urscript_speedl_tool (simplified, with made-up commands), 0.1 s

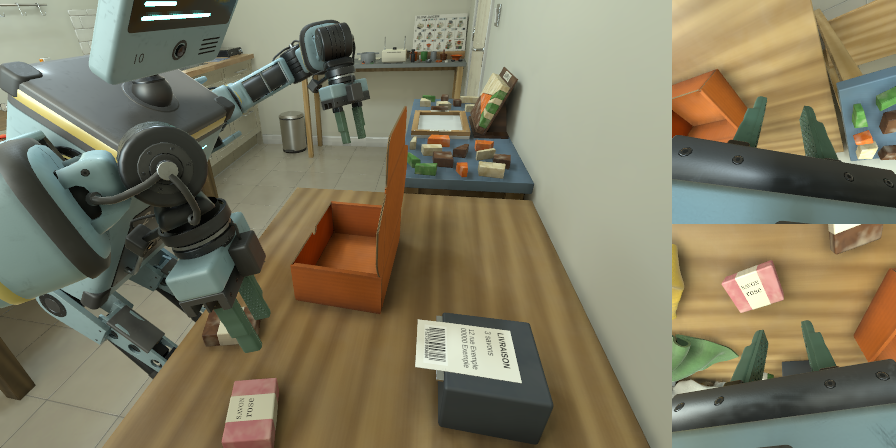R -111 314 307, 25 97 -2, 3 1 100, 40. L 29 266 859, 18 96 -20, 75 0 66, 40. Base. Camera 438, -3 51 86, 100 5 0

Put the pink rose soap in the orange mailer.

right: speedl(in_tool([0.088, -0.058, 0.131, 0.03, 0.05, -0.09]), a=5)
right: rq_move(162)
left: speedl(in_tool([0.000, 0.000, 0.000, 0.00, 0.00, 0.00]), a=5)
left: rq_move(163)
set_base([0.000, 0.000, 0.00])
